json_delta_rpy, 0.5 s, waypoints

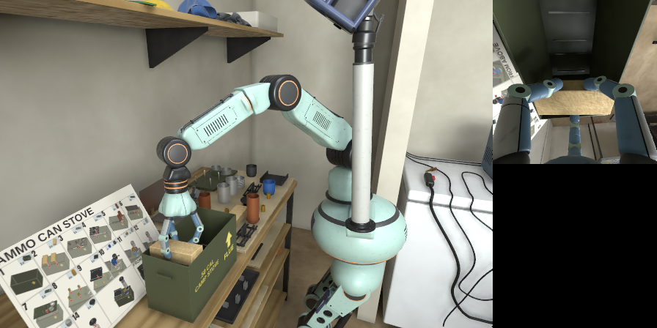R 360 519 179, -7 12 -99, -85 50 12, 54, tips 0 -30 144, 23 10 144, -44 25 147. Base. Camera -66 1107 659, 35 -87 -34, -93 -37 0

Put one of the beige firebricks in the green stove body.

{"arm": {"position": {"x": -0.5, "y": -0.4, "z": -90.6}, "rotation": {"roll": 0.2, "pitch": 0.0, "yaw": 0.0}, "grip": 0.28, "thumb": {"thumb_x": 0.0, "thumb_y": 7.1, "thumb_z": -2.0}, "index": {"index_x": -11.9, "index_y": 1.9, "index_z": -3.8}, "middle": {"middle_x": 21.0, "middle_y": -12.3, "middle_z": -4.4}}, "base": {"forward": -0.2, "left": 0.0, "turn_left": 0.0}}
